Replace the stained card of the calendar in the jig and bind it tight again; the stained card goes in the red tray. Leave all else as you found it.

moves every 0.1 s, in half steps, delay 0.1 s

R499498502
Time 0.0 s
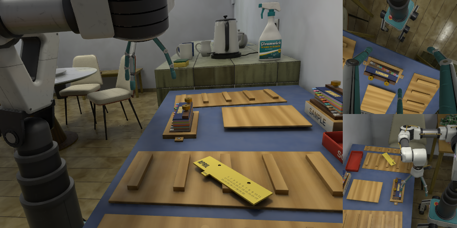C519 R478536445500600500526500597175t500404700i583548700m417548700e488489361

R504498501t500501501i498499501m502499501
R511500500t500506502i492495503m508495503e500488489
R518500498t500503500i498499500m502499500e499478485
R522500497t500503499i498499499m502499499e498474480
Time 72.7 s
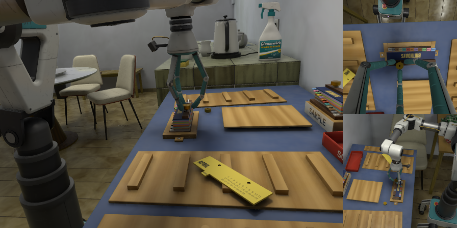C519 R509552419500600500571500571030t500478699i518511699m482511700e482484334

R499498502498642499500
R499498504500646500500
R499498502500648500500
R497498501500648500500
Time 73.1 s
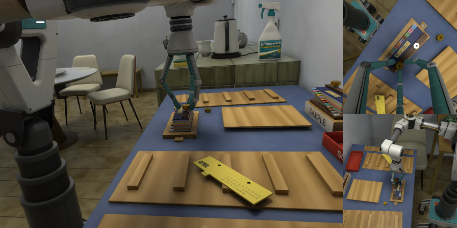C519 R509552419500600500600500493030t500478699i518511699m482511700e482482335

R497498501500648500500
R497498501501646498500
R499498502500646500500
R499498502500648500500
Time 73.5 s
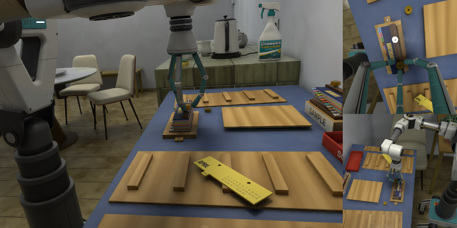C519 R509552419500600500557500418030t500478699i518511699m482511700e482482334

R499498502500648500500
R499498504498648499500e500490500
R499498504500648500500
R499498504500648500500
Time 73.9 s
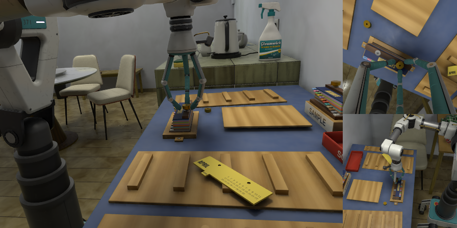C519 R509552419500600500471500404030t500478699i518511699m482511700e482481334

R497500501500646500500
R497498501500646500500
R499498502500648500500
R499498502500648500500
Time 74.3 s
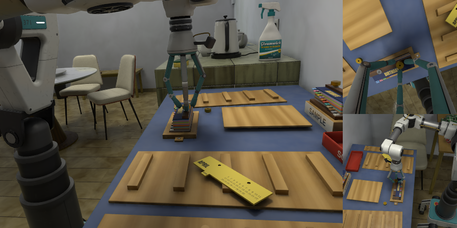C519 R509552419500600500407500463030t500478699i518511699m482511700e482480334

R499498502500648500500e498488499
R499498502500648500500
R499498504500648500500
R497500503500646500500
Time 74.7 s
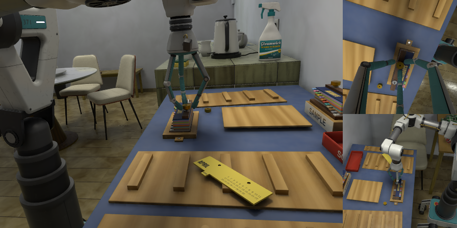C519 R509552419500600500413500550030t500478699i518511699m482511700e482478334

R497500501499646502500t500503500i498499500m503498500
R497498501500646500500t500505500i496498500m505497500
R499498502500640500500m505497500
R499498504500598500500t500505500i496498500m504497500
